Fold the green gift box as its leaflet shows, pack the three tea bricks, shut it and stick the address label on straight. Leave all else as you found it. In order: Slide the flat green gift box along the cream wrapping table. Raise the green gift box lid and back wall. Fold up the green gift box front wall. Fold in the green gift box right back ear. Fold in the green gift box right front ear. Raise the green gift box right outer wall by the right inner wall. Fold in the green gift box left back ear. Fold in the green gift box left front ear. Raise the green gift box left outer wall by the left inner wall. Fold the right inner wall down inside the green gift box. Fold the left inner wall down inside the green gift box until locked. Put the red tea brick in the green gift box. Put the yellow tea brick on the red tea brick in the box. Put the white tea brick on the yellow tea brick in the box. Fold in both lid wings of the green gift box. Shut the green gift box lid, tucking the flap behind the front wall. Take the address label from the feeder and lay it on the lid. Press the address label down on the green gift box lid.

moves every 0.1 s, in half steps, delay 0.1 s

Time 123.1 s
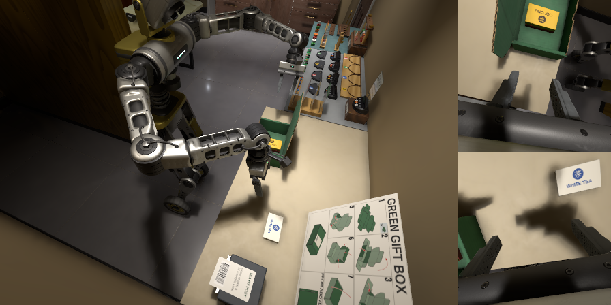C551 R533661343523597492466500406110e450606332 L567644453485590459405499532049e529593531

R533504398496500491500e508494502
R533504398496500491500
R528514409497502492500
R523534429498502495500
R516550454498500495500
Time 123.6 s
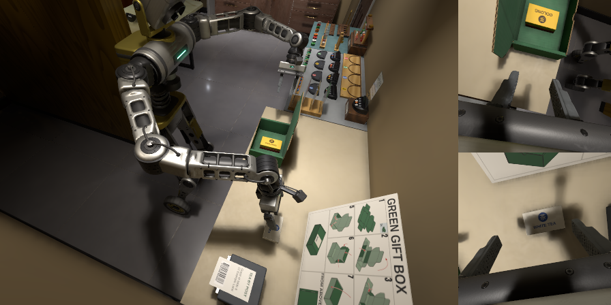C551 R542665314531594489465500406110e454607334 L567644453485590459405499532049e529593531

R507554481
R501542498
hold
hold
hold
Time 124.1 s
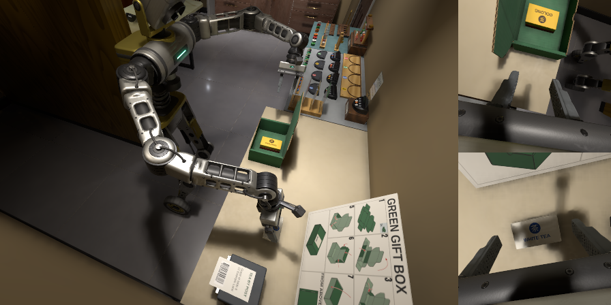C551 R543673312532594488466500406110e455611335 L568644453485590459405499532049e529593531

hold
R498518504
R497538505
R497552505
R497556505
R498544504
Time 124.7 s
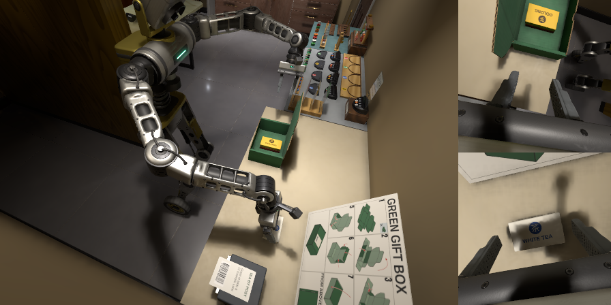C551 R542680313532594488466500406110e456614336 L568644453485590459405499532049e529593531

R499528502
R500512500
hold
hold
R500500500500500500496
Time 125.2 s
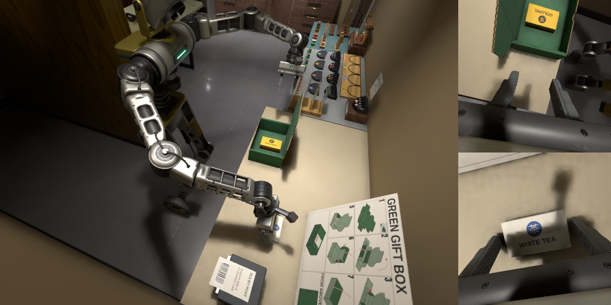C551 R542687313532594488466500406110e456617337 L568644453485590459405499532049e529593531

hold
R500500500500500500496
hold
R500498500500500500496
hold
